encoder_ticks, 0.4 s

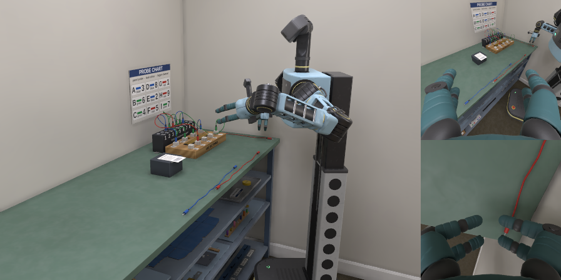R joints -51 22 62 121 55 -97 69, 146 -541 64, 5 -2 -100, -16 -99 2, 21, tips 19 -19 109, 19 19 109, -19 19 109, -19 -19 109. L joints 139 106 -112 82 -37 103 -160, 361 461 392, 31 -86 -40, -94 -34 0, 112, tips 19 66 131, 19 -66 131, -19 -66 131, -19 66 131. Torso joints 773. Base. Camera 442 1759 685, 1 -96 -28, -100 -1 0
1463,2301,2756,3430,2670,946,2829,21,19,-19,109,19,19,109,-19,19,109,-19,-19,109,3626,3249,779,2979,1626,3222,225,112,19,66,131,19,-66,131,-19,-66,131,-19,66,131,773,0,0,2048

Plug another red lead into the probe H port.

1454,2234,2818,3409,2660,915,2905,21,19,-19,109,19,19,109,-19,20,109,-19,-19,109,3626,3248,779,2979,1626,3222,225,112,19,66,131,19,-66,131,-19,-66,131,-19,66,131,773,0,0,2048
